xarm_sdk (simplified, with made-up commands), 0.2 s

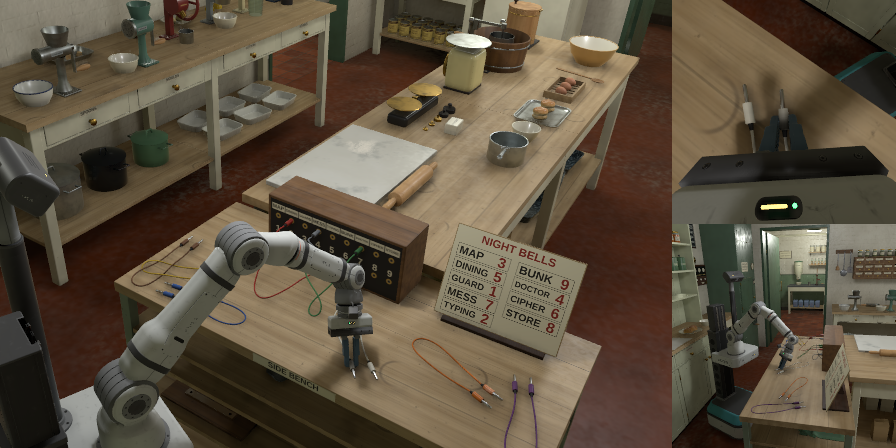R 616 -108 15, -23 -44 -87, -89 45 0, 13. Base. Camera -282 -1109 1297, 53 65 -54, 80 -60 6
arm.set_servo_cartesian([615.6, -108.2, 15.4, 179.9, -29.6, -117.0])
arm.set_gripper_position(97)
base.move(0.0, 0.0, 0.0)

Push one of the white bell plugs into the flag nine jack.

arm.set_servo_cartesian([618.3, -106.9, 35.1, 179.9, -29.6, -115.0])
arm.set_gripper_position(0)
